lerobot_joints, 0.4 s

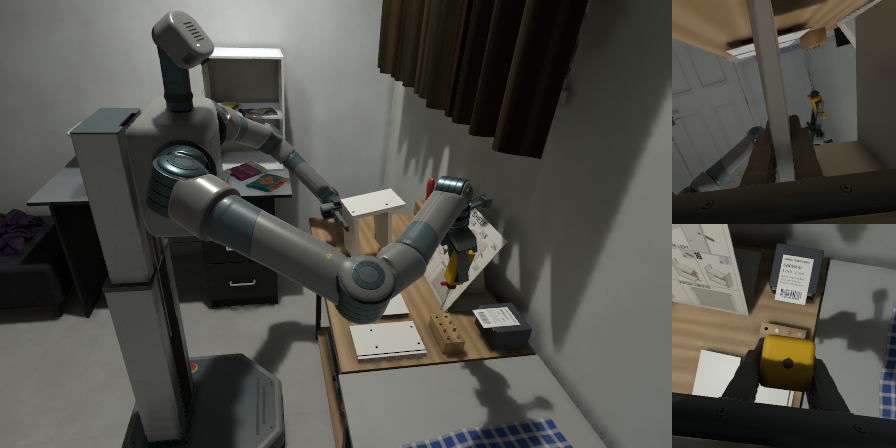R joints 71 37 -62 90 -114 88 -136, 745 -221 271, 30 12 -95, 6 -99 -11, 42. L joints 47 58 -88 80 6 61 38, 544 239 149, 17 -99 0, 98 17 12, 16. Torso joints 756. Base. Camera 263 -1051 909, 15 86 -50, 99 -15 4
{"right_j1.pos": 70.9, "right_j2.pos": 36.6, "right_j3.pos": -62.1, "right_j4.pos": 89.6, "right_j5.pos": -113.9, "right_j6.pos": 88.1, "right_j7.pos": -136.4, "right_grip.pos": 33, "left_j1.pos": 46.5, "left_j2.pos": 58.3, "left_j3.pos": -88.3, "left_j4.pos": 80.0, "left_j5.pos": 6.4, "left_j6.pos": 61.3, "left_j7.pos": 38.2, "left_grip.pos": 12, "t1.pos": 755.9, "forward.pos": 0.0, "left.pos": 0.0, "turn_left.pos": 0.0}

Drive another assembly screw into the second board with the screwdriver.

{"right_j1.pos": 69.7, "right_j2.pos": 29.4, "right_j3.pos": -67.9, "right_j4.pos": 83.7, "right_j5.pos": -124.6, "right_j6.pos": 82.9, "right_j7.pos": -136.0, "right_grip.pos": 25, "left_j1.pos": 44.8, "left_j2.pos": 56.0, "left_j3.pos": -89.0, "left_j4.pos": 76.0, "left_j5.pos": 7.5, "left_j6.pos": 63.7, "left_j7.pos": 41.0, "left_grip.pos": 1, "t1.pos": 756.4, "forward.pos": 0.0, "left.pos": 0.0, "turn_left.pos": 0.0}
